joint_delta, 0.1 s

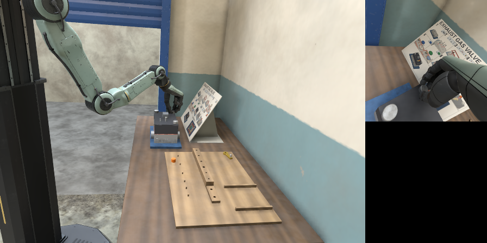R joints -60 21 95 -4 -77 6, 394 554 938, 2 3 -100, 60 80 3, 14, tips 19 38 148, 31 71 150, 8 72 149, -14 51 68. Torso joints 703. Base. Camera 748 -782 1343, -20 92 -32, 97 23 7

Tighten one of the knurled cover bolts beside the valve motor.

R479502497436489593486t504528489i497485494m499486494r500500500 B500500500
